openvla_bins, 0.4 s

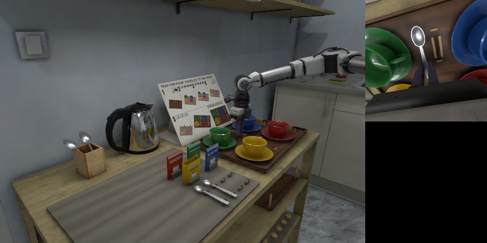R 259 46 1077, 1 94 33, 67 -25 70, 10. Base. Camera 461, -1 -94 -34

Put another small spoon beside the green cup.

123 143 137 128 128 128 1 128 128 128
